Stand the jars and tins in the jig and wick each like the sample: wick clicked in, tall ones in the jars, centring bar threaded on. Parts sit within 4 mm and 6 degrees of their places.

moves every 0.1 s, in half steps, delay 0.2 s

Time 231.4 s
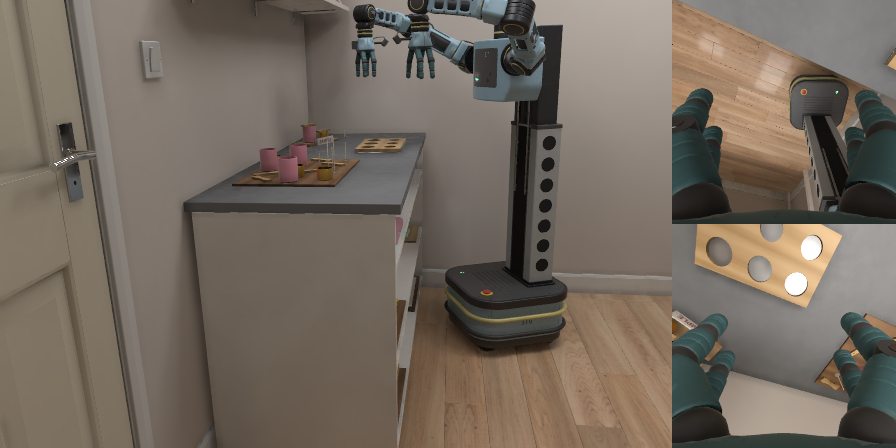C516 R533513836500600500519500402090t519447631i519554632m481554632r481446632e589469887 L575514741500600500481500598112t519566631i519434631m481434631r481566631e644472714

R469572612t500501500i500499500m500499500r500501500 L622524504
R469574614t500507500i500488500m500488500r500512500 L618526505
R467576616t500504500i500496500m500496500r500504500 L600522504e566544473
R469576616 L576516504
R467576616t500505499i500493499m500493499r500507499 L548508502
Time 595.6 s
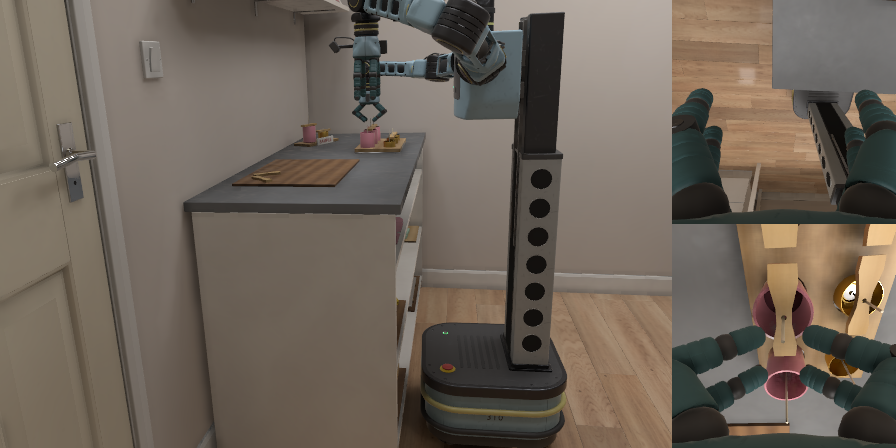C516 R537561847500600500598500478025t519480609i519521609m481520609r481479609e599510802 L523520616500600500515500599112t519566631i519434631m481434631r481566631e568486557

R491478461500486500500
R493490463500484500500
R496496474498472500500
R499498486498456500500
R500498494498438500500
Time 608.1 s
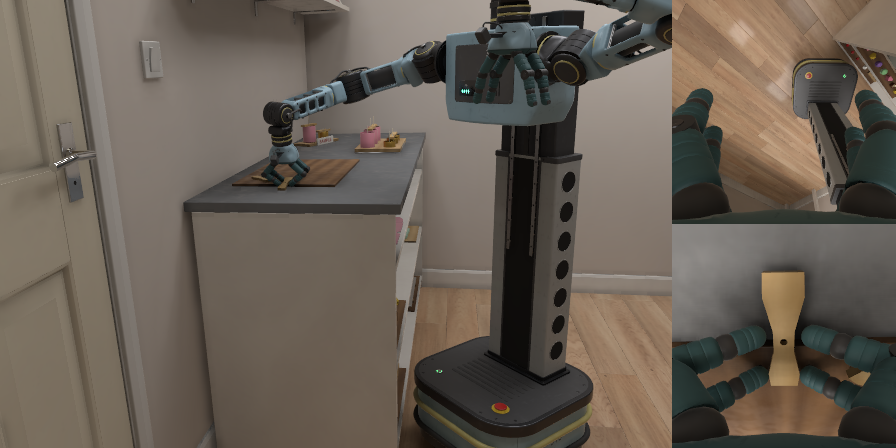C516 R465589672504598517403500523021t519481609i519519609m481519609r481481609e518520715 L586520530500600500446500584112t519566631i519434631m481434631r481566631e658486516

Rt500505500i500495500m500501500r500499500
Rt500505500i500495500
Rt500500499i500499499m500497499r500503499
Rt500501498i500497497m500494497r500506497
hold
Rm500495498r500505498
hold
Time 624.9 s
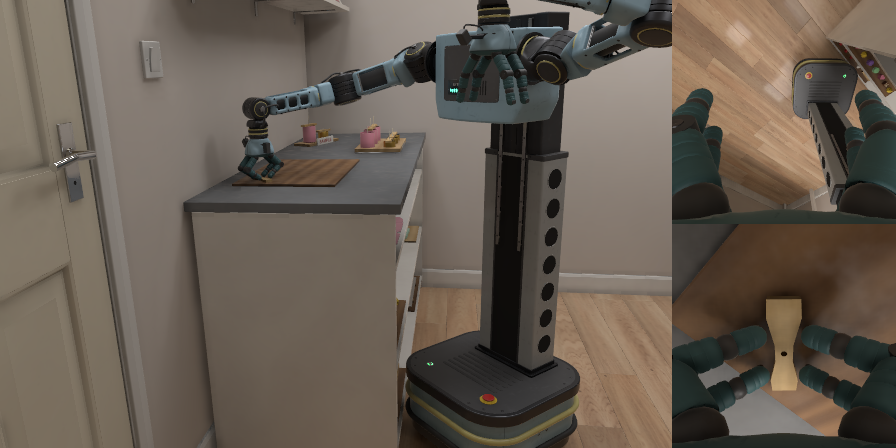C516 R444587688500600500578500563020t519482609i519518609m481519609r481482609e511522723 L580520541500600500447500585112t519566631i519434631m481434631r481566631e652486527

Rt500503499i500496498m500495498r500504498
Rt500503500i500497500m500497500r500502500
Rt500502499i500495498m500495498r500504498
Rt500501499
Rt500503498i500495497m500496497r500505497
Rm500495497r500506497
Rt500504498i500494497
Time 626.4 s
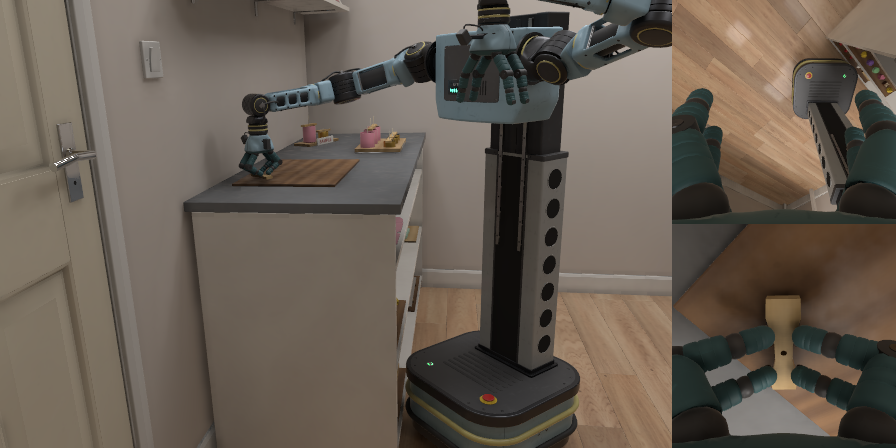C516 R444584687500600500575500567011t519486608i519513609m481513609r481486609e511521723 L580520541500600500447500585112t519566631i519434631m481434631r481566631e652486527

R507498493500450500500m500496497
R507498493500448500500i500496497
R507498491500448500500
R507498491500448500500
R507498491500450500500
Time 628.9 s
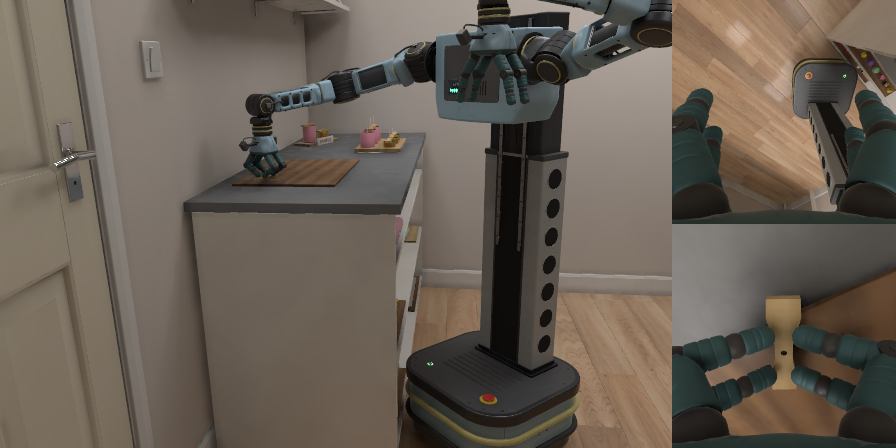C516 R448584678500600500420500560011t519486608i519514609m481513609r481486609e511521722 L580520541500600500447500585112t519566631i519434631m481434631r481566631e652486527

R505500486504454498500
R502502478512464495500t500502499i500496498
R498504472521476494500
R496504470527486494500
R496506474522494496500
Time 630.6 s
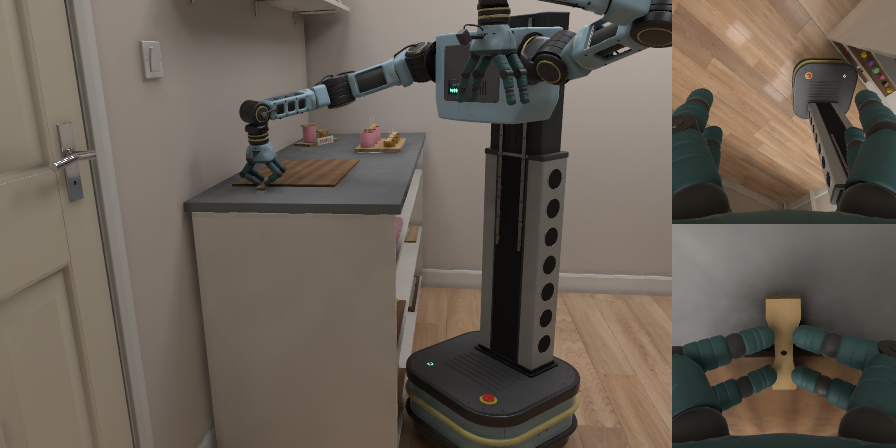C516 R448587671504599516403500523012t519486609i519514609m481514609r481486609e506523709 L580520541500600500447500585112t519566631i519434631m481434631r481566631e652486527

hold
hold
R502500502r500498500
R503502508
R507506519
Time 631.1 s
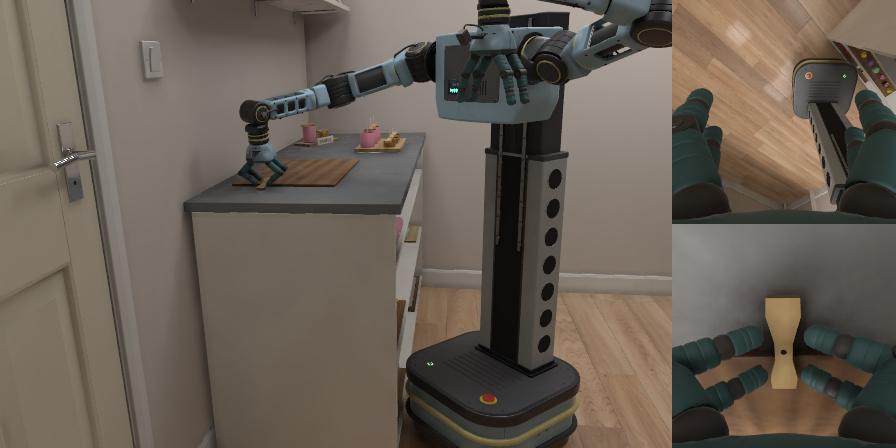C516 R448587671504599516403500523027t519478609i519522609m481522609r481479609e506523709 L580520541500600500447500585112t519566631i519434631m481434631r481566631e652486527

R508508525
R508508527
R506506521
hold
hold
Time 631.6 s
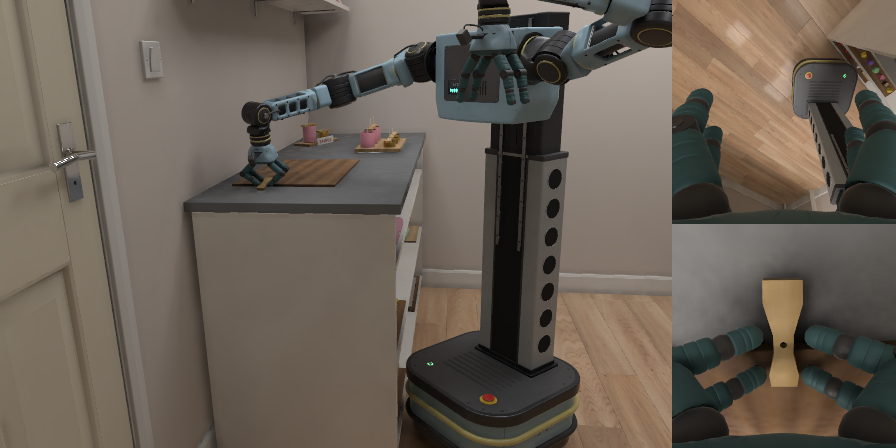C516 R449589674504599516403500523028t519478609i519522609m481522609r481478609e507523712 L580520541500600500447500585112t519566631i519434631m481434631r481566631e652486527

hold
hold
Rm500500501r500500501
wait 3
R502502502t500505500i500495500m500495500r500505500
hold
Rm500495500r500505500
Rt500505500i500495500m500500501r500500501
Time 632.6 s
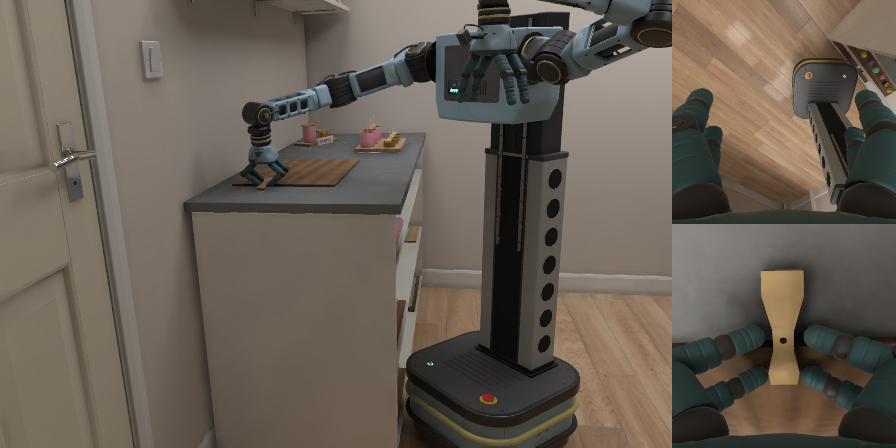C516 R449589675504599517403500523024t519480609i519520609m481520609r481480609e507523713 L580520541500600500447500585112t519566631i519434631m481434631r481566631e652486527

Rt500505500i500495500m500501500r500499500
hold
Rt500505500i500495500
Rt500500499i500499500m500498500r500502500
Rt500501498i500497497m500495498r500505498
Rt500501498
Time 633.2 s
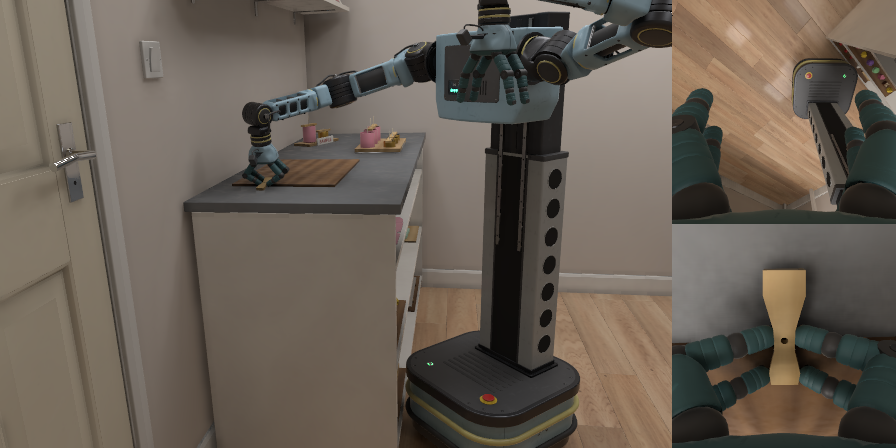C516 R449589676504599516403500523010t519487609i519514609m481519609r481481609e507523713 L580520541500600500447500585112t519566631i519434631m481434631r481566631e652486527

hold
hold
R502494500i500498499
R502486500
R502468500
R502444502
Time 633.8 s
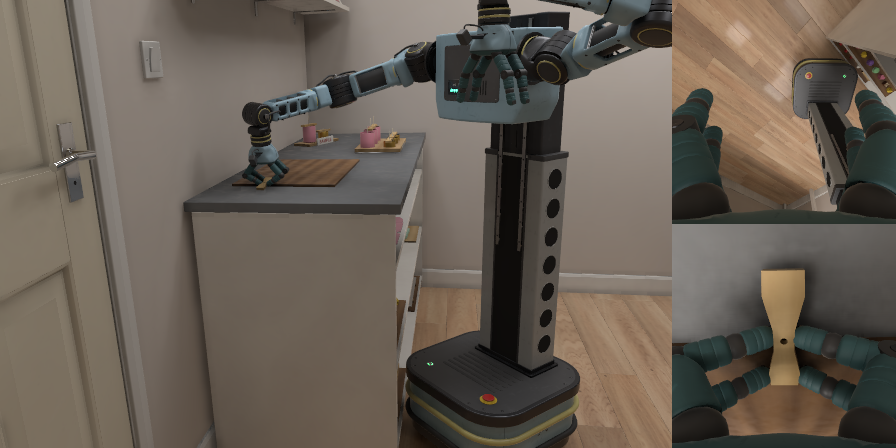C516 R449589676504599517403500523010t519487608i519513608m481518608r481483608e507523713 L580520541500600500447500585112t519566631i519434631m481434631r481566631e652486527

R502416502
R502388500
R502374504498502500500
R505372510494504502500
R508390521488506503500
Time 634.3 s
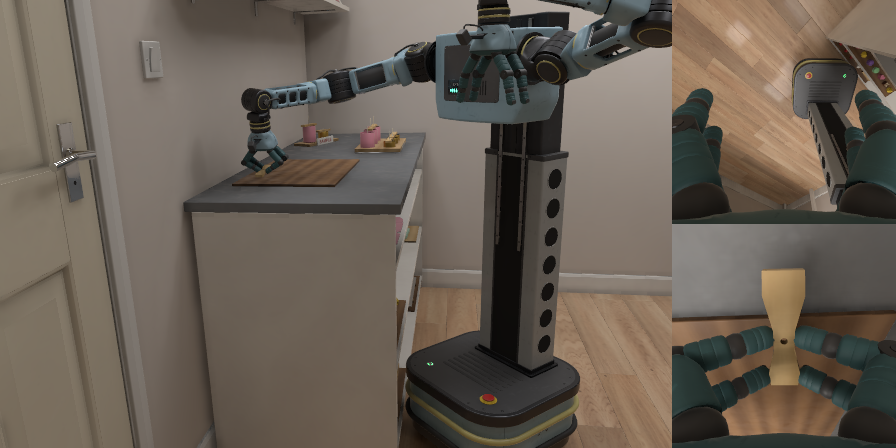C516 R449580676504599516403500523011t519487608i519514608m481518608r481483608e507519715 L580520541500600500447500585112t519566631i519434631m481434631r481566631e652486527

R514416531480510504500
R515446535478512504500
R513470533480512504500
R510486523486518503500
R505494512492532501500
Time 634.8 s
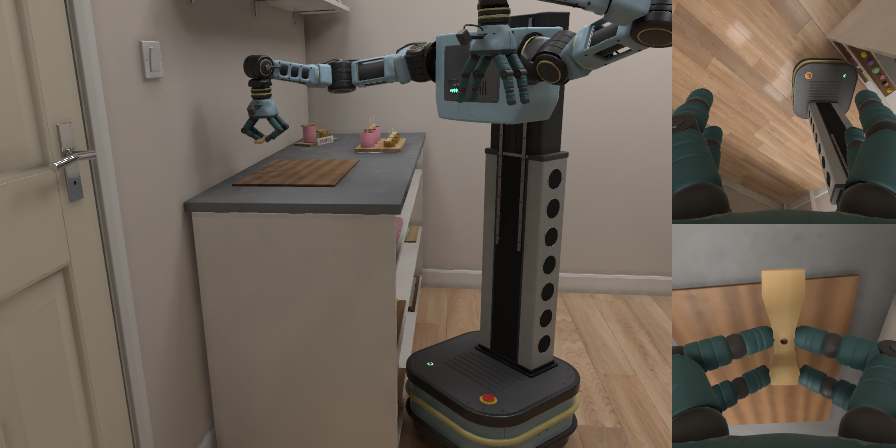C516 R451556679501600507404499528011t519487608i519514608m481518608r481483608e509512723 L580520541500600500447500585112t519566631i519434631m481434631r481566631e652486527

R504498504496548502500
R502498500498560500500
R502498500500572500500
R502498500500580500500
R504500500500586500500
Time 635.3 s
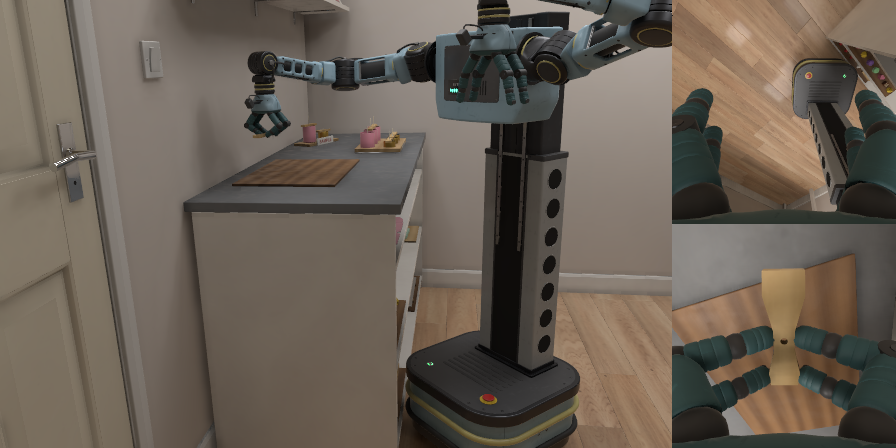C516 R452555682500600500414500551011t519487608i519514608m481518608r481483608e512511728 L580520541500600500447500585112t519566631i519434631m481434631r481566631e652486527

R504500500500590500500
R502498502500596500500
R502498502500598500500
R502498500502600500500
R502500500502602500500
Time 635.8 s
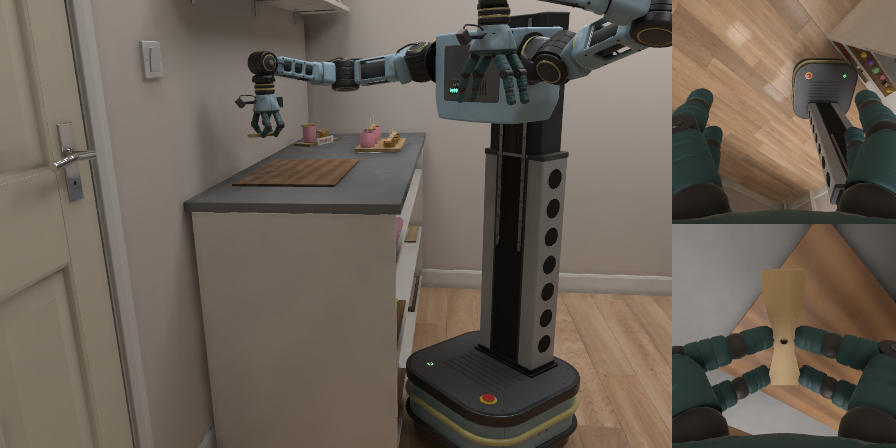C516 R452555682500600500458500591011t519487608i519514608m481518608r481483608e512512728 L580520541500600500447500585112t519566631i519434631m481434631r481566631e652486527

R502500500502602500500
R502498500500600502500
R502498500500596502500
R502498500500594502500
R502498500500588500500
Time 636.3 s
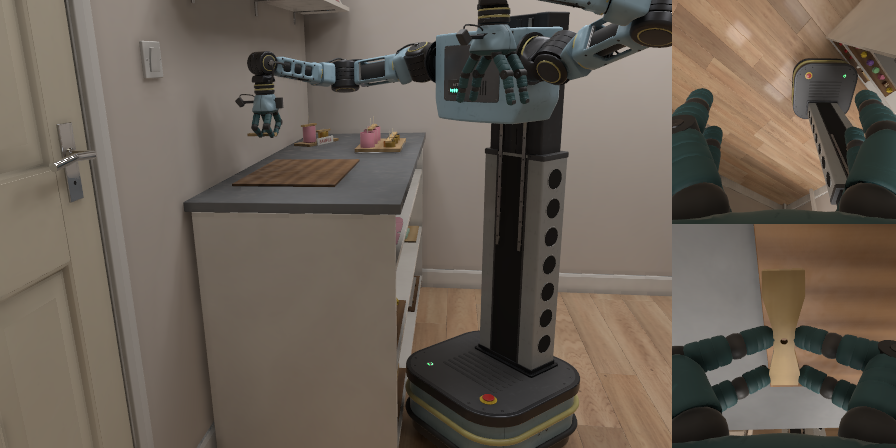C516 R452555682500600500522500598011t519487608i519514608m481518608r481483608e512512727 L580520541500600500447500585112t519566631i519434631m481434631r481566631e652486527

R504498500500582500500
R504498500500576500500
R502500500500568500500
R502500502500552500500
R502498500500530500500
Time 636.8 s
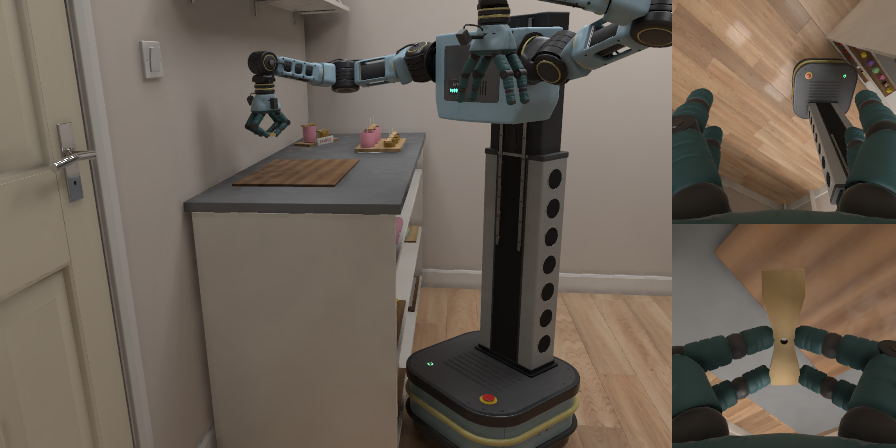C516 R452555682500600500579500561011t519487608i519514608m481518608r481483608e512513728 L580520541500600500447500585112t519566631i519434631m481434631r481566631e652486527

R502498500
R502498500500504500500
hold
hold
hold
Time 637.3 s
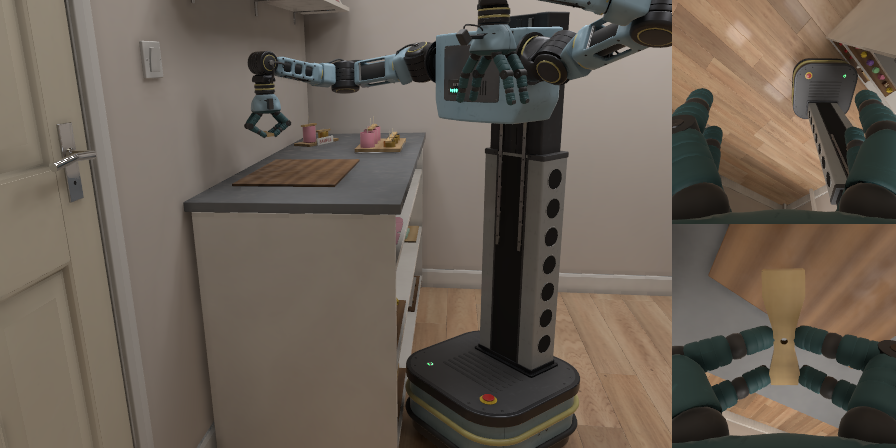C516 R452555682500600500591500541011t519487608i519514608m481518608r481483608e512513727 L580520541500600500447500585112t519566631i519434631m481434631r481566631e652486527

B497497493
B492492482
B486486468
B480481456
B474476444
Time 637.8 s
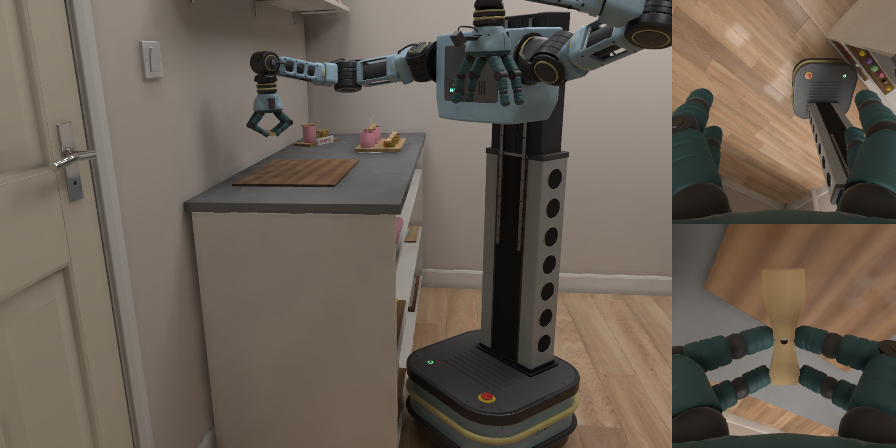C516 R453555689500600501592499538011t519487608i519514608m481518608r481483608e514513731 L577521544500600501449500586112t519566631i519434631m481434631r481566631e650486528

B470473435
B466470428
B464468423
B463467420
B463467420
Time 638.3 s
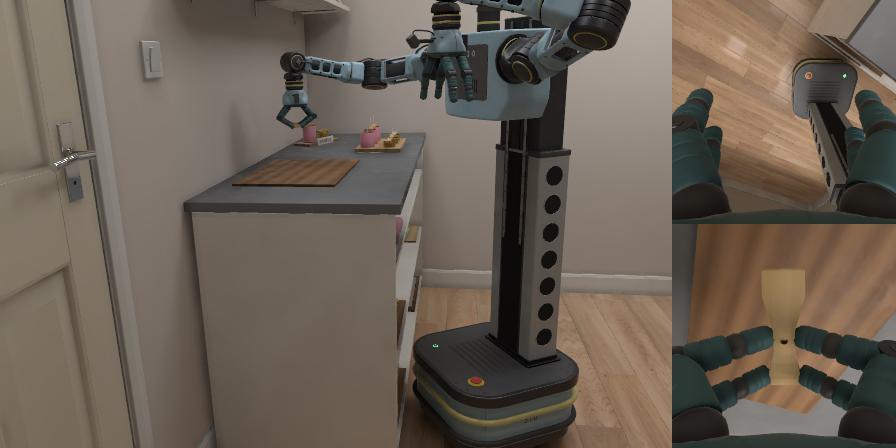C516 R473555744500600500599500517011t519487608i519514608m481518608r481483608e539513768 L561520575500600500470500595112t519566631i519434631m481434631r481566631e630486541

B464468423
B466470428
B470473435
B474477444
B480481455
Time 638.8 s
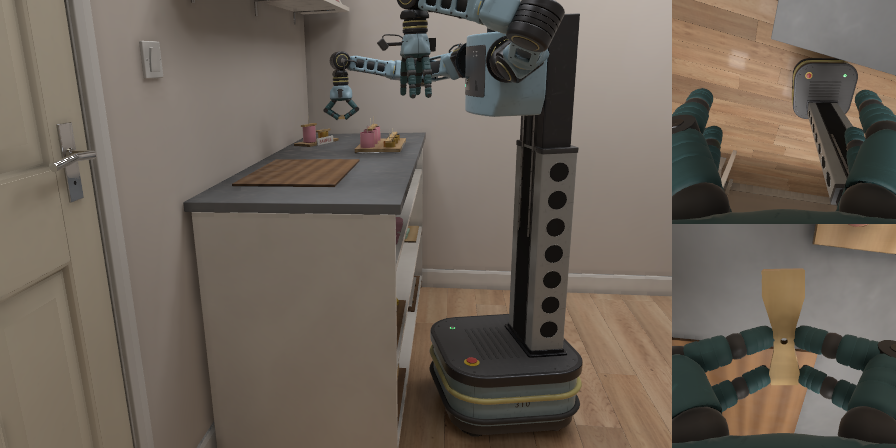C516 R513555803500600500599500489011t519487608i519514608m481518608r481483608e583513808 L552520617500600500497500600112t519566631i519434631m481434631r481566631e608486564

B485486467
B492492480
hold
hold
hold
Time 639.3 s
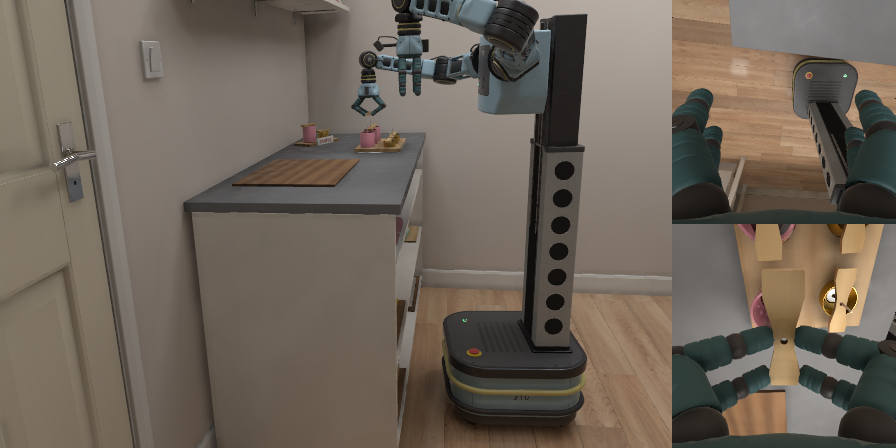C516 R536555825500600500597500477011t519487608i519514608m481518608r481483608e610513823 L551520636500600500510500600112t519566631i519434631m481434631r481566631e599486579

hold
hold
hold
hold
hold
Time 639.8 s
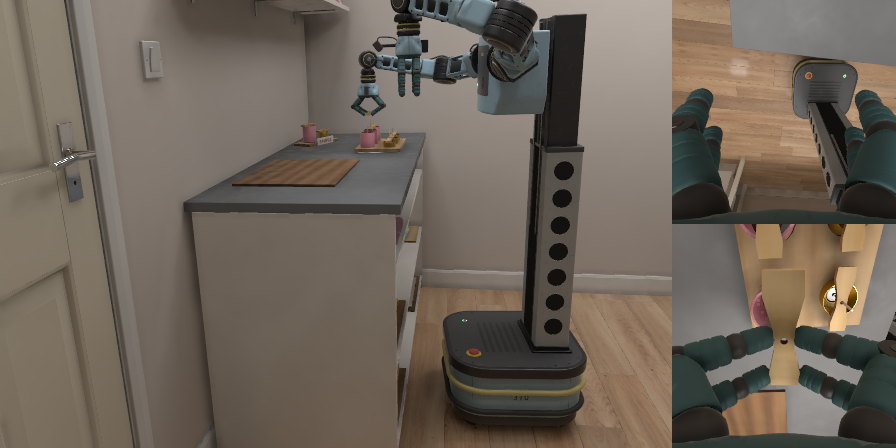C516 R535555825500600500597500477011t519487608i519514608m481518608r481483608e611513823 L551520635500600500509500600112t519566631i519434631m481434631r481566631e599486579

R493502491500496500500
R487508487500494500500
R485518487500494500500
R489530489
R494534494
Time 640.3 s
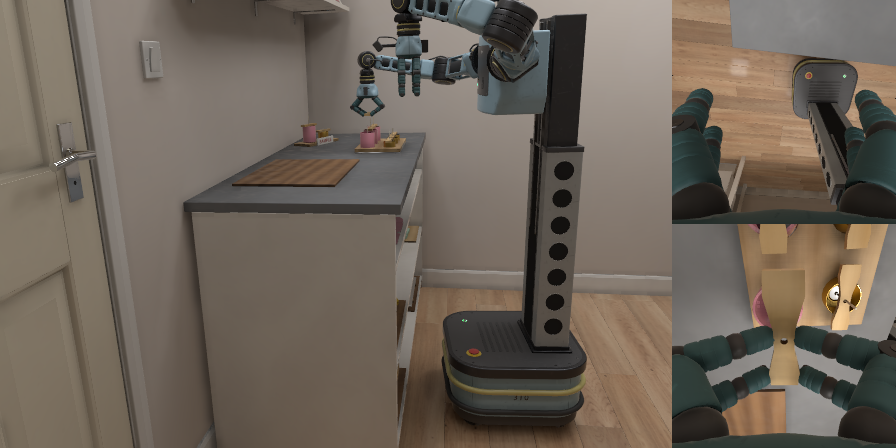C516 R534556823500600500598500479011t519487608i519514608m481518608r481483608e610513823 L551520635500600500509500600112t519566631i519434631m481434631r481566631e599486579

R498534496
R500532498
R502534500
R502542500
R502548500
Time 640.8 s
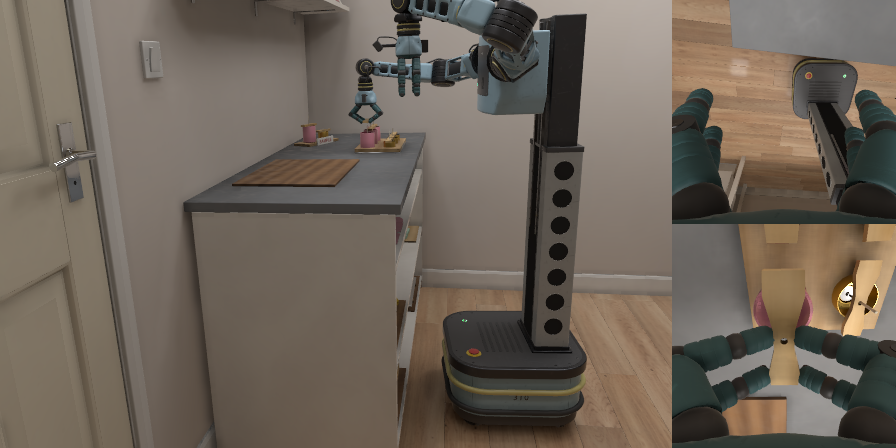C516 R533563822501600500598499480011t519487608i519514608m481518608r481483608e608515822 L551520635500600500509500600112t519566631i519434631m481434631r481566631e599486579

R502544498
R502534498
hold
hold
hold
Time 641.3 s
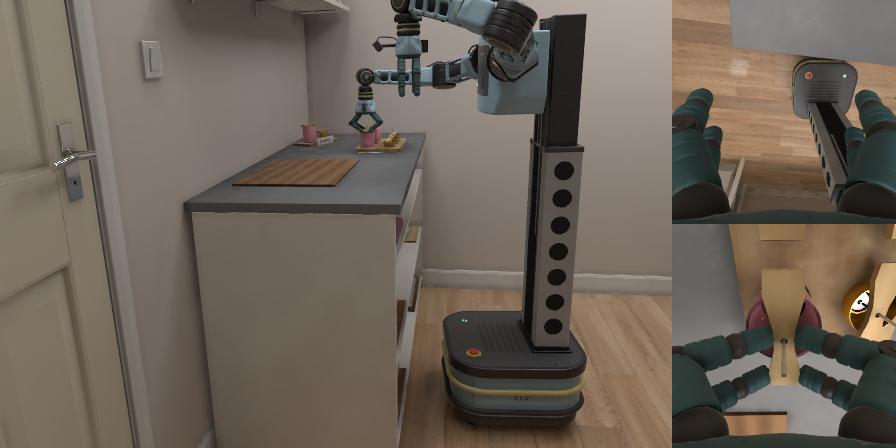C516 R533571822501600500598499480011t519487608i519514608m481518608r481483608e609518822 L551520635500600500509500600112t519566631i519434631m481434631r481566631e599486579

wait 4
R502498498500498500500
hold
hold
hold
R502498500t500501500i500499500m500498499r500502499
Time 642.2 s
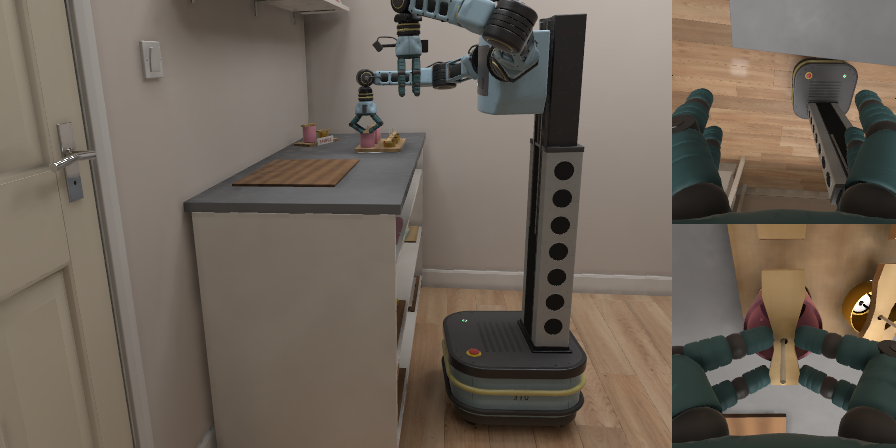C516 R533572822501600500598499480011t519487608i519514608m481518608r481483608e609518822 L551520635500600500509500600112t519566631i519434631m481434631r481566631e599486579

Rt500500499i500500499m500500499r500500499
Rt500498500i500502500m500502500r500498500
Rt500495500i500504500m500504500r500496500
Ri500504500m500504500r500496500
Rt500496500i500504500m500502500
Rt500497500i500503500m500499500r500501500
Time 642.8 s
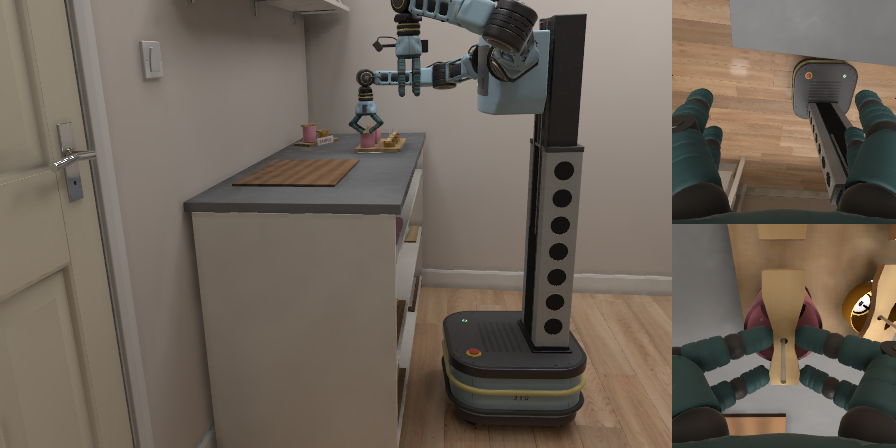C516 R533572822501600500598499481015t519485608i519515608m481520609r481481609e609518822 L551520635500600500509500600112t519566631i519434631m481434631r481566631e599486579

Rr500501500
Rt500499501
Rt500499501i500501501
R502492498
R502482498r500500501
R502462498
R502438500
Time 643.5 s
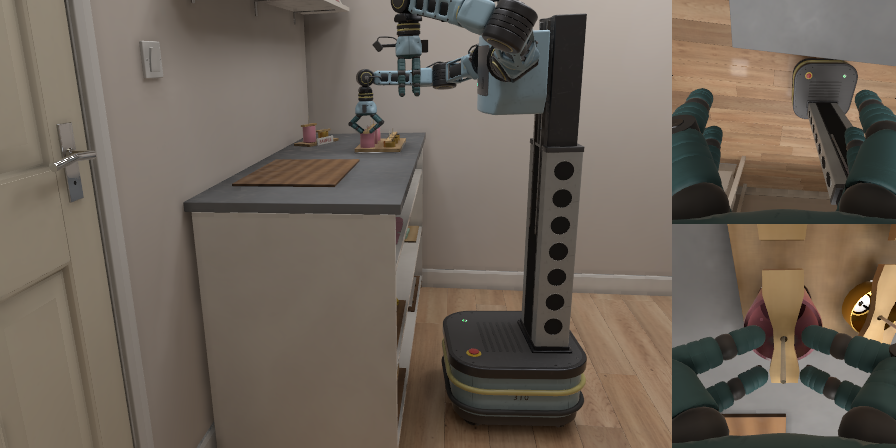C516 R533572822501600500598499481024t519480609i519520609m481520608r481479608e609518822 L551520635500600500509500600112t519566631i519434631m481434631r481566631e599486579

R502410500
R502388500
R502376498
R502376498
R502390498
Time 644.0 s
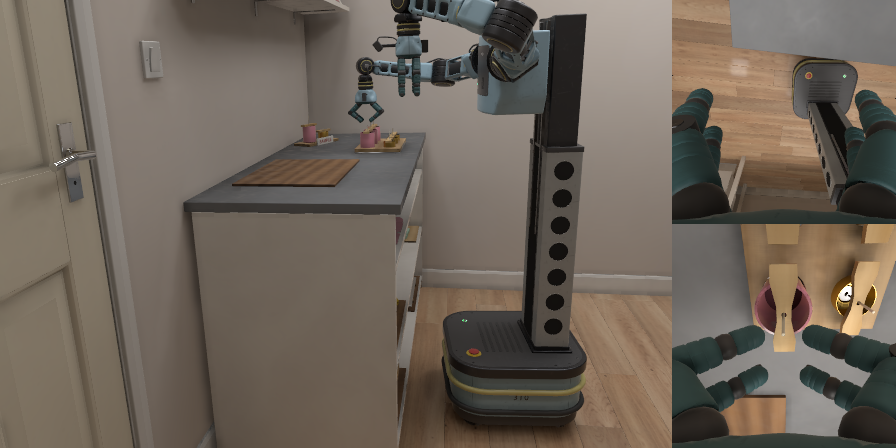C516 R533558823500600500598500481025t519479609i519520609m481520608r481479609e608515822 L551520635500600500509500600112t519566631i519434631m481434631r481566631e599486579

R502416498
R502446498m500500501
Re494488498
hold
R502496500
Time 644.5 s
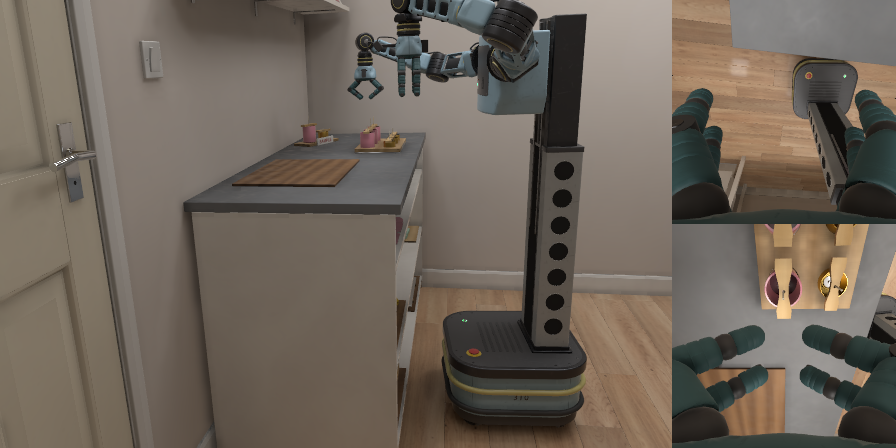C516 R533538822500600500598500481025t519479609i519520609m481520609r481479609e604510821 L551520635500600500509500600112t519566631i519434631m481434631r481566631e599486579

hold
hold
hold
hold
hold
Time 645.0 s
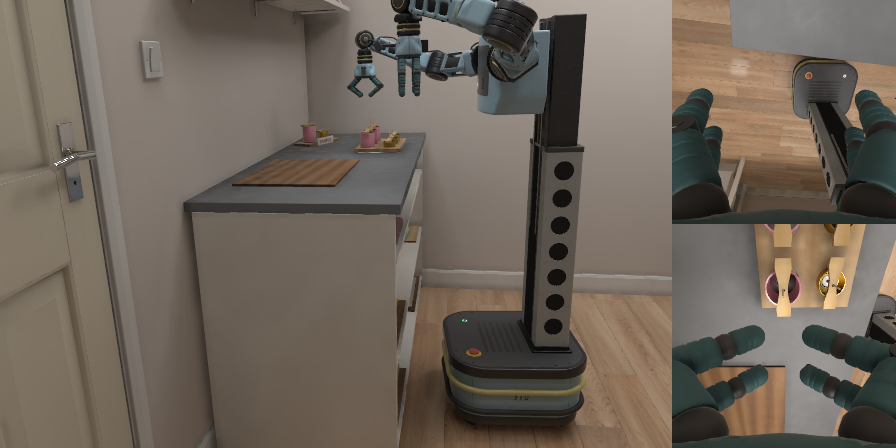C516 R533537822501600500598499481025t519479609i519520609m481520609r481479609e604508821 L551520635500600500509500600112t519566631i519434631m481434631r481566631e599486579

hold
hold
hold
hold
hold
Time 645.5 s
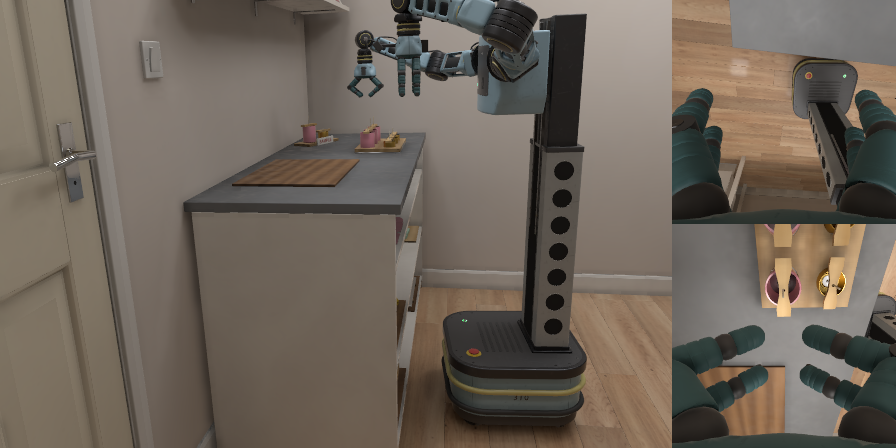C516 R533537822501600500598499481025t519479609i519520609m481520609r481479609e604508821 L551520635500600500509500600112t519566631i519434631m481434631r481566631e599486579

done
